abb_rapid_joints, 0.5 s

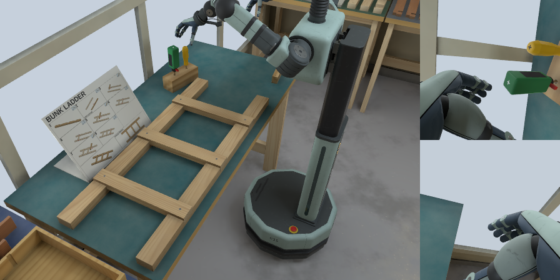R joints 137 89 50 93 52 -3 -51, 504 -481 236, 19 42 -89, 91 -42 0, 78, tips 12 -6 104, 18 84 105, 3 84 106, -10 85 103. L joints 123 8 63 83 66 12 -46, 614 66 296, 22 41 -89, -92 38 -5, 78, tips 12 6 105, 18 -85 106, 3 -84 105, -10 -80 102. Torso joints 811. Base. Camera -225 1417 1102, 35 -66 -67, -89 -46 0
T_ROB_R: MoveAbsJ [137.1,89.1,50.3,92.6,52.3,-3.1,-50.9], vmax, fine, tool0;
T_ROB_R: g_MoveTo 77.8;
T_ROB_R: Set_thumb [12.3,-5.9,104.4];
T_ROB_R: Set_index [18.1,84.4,105.2];
T_ROB_R: Set_middle [3.0,84.5,105.7];
T_ROB_R: Set_ring [-10.5,84.9,102.6];
T_ROB_L: MoveAbsJ [122.7,7.5,63.5,83.3,65.6,12.4,-46.4], vmax, fine, tool0;
T_ROB_L: g_MoveTo 77.8;
T_ROB_L: Set_thumb [12.1,6.0,104.5];
T_ROB_L: Set_index [17.6,-84.6,105.6];
T_ROB_L: Set_middle [3.3,-84.1,105.4];
T_ROB_L: Set_ring [-9.8,-80.5,102.4];
Set_torso [811.2];
Set_base [0.0,0.0,0.0];

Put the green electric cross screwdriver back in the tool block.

Stop;
